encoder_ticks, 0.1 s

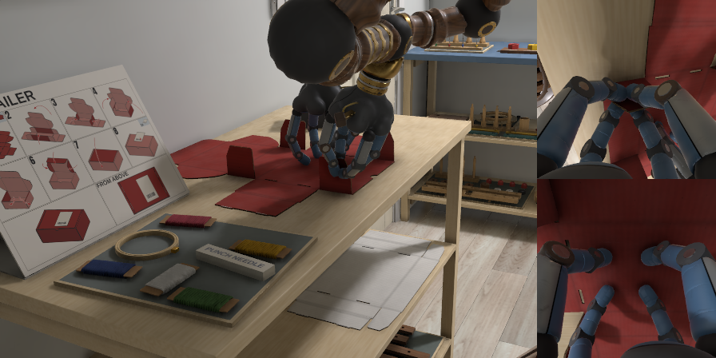R joints 41 37 -93 98 38 -94 12, 565 -55 21, 0 0 -100, 72 69 0, 59, tips 0 -39 179, 39 0 179, 0 40 178, -40 0 178. L joints 56 53 -131 127 17 -86 -48, 447 100 52, 35 -1 -94, 67 70 24, 4, tips 0 11 178, 12 1 173, 0 -12 177, -12 -1 177. Torso joints 504. Base. Camera -83 1254 485, 49 -81 -33, -86 -51 -5
2511,2474,993,3159,2476,975,2188,59,0,-39,179,39,0,179,0,40,178,-40,0,178,2690,2654,562,3496,2244,1074,1500,4,0,11,178,12,1,173,0,-12,177,-12,-1,177,504,0,0,2048

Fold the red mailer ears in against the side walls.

2513,2470,986,3148,2469,986,2186,68,0,-43,180,42,1,181,-1,43,180,-42,0,180,2686,2656,574,3499,2254,1068,1495,0,0,-2,169,4,0,168,0,7,165,6,1,165,503,0,0,2048
